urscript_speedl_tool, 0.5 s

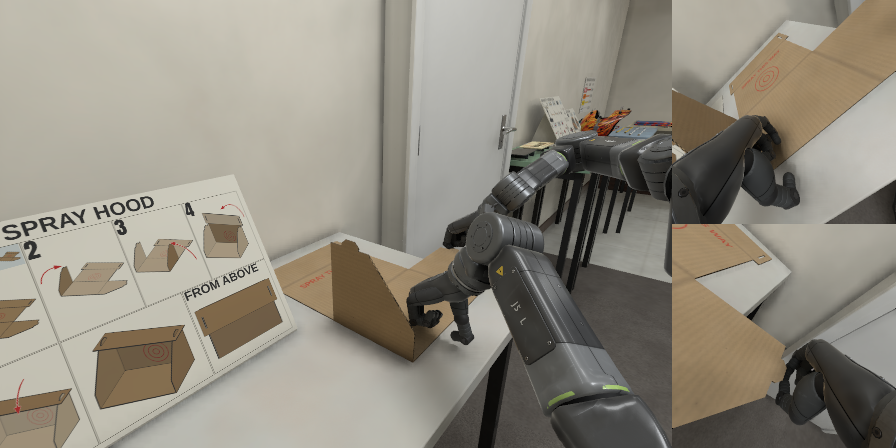R 317 426 862, 0 100 0, -74 0 67, 0, tips 17 41 106, 19 51 107, 6 44 64, -10 41 58, -21 41 52. L 163 393 504, 4 100 -6, 66 -7 -74, 29, tips 16 -16 107, 16 -77 108, 6 -44 74, -10 -41 66, -21 -39 59. Camera 1202, -1 35 94, 100 3 0

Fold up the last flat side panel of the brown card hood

speedl(in_tool([0.034, 0.000, -0.009, 0.00, 0.00, 0.00]), a=5) # right
rq_move(255) # right
set_thumb([0.000, 0.000, 0.000]) # right
set_index([0.000, 0.000, 0.000]) # right
set_middle([0.000, 0.001, -0.002]) # right
set_ring([-0.001, 0.002, -0.002]) # right
set_little([0.000, 0.000, 0.000]) # right
speedl(in_tool([0.001, -0.001, 0.023, 0.00, 0.00, 0.00]), a=5) # left
rq_move(177) # left
set_thumb([0.000, 0.000, 0.000]) # left
set_index([0.000, 0.000, 0.000]) # left
set_middle([0.000, 0.000, 0.000]) # left
set_ring([0.000, 0.000, 0.000]) # left
set_little([0.000, 0.000, 0.000]) # left
